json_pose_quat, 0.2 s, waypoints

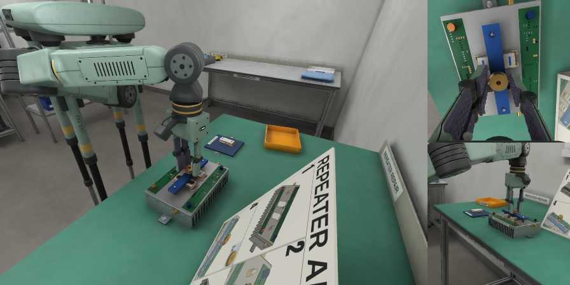R 724 -84 95, 0 0 -100, 100 4 0, 32. Base. Camera 1020 -356 410, -54 66 -52, 76 64 3
{"arm": {"position": [0.724, -0.084, 0.095], "rotation": [0.001, 0.691, 0.722, 0.001], "gripper": 0.032}, "base": [0.000, 0.000, 0.000]}

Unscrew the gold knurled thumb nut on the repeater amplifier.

{"arm": {"position": [0.723, -0.083, 0.095], "rotation": [0.000, 0.900, 0.436, 0.001]}}
